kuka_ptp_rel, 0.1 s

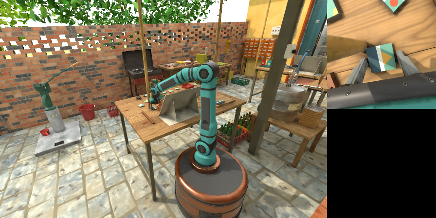R joints -14 -1 120 -9 45 -153, 650 127 18, 31 -3 -95, -12 -99 -1, 68. Base. Camera -573 795 697, 75 -48 -45, -55 -83 -5

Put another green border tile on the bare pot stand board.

PTP_REL {A1 -0.03, A2 0.05, A3 -0.04, A4 -0.05, A5 0.02, A6 0.06}
GRIP(48.1)
